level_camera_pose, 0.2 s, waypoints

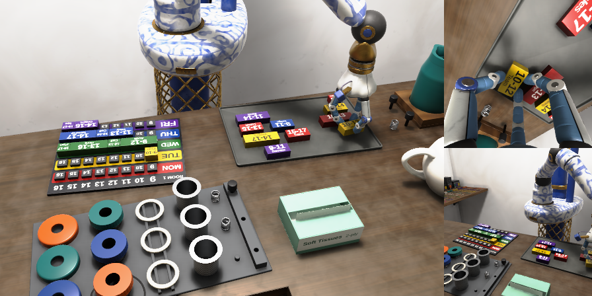R 339 667 860, 3 100 -8, -32 9 94, 30, tips 0 -32 145, 17 9 146, -16 10 146. Base. Camera 706, 1 66 75, 100 -1 0
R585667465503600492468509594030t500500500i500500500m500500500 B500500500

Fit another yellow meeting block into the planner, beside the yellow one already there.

R580661464502600492478509597016t500505499i498497499m502497500
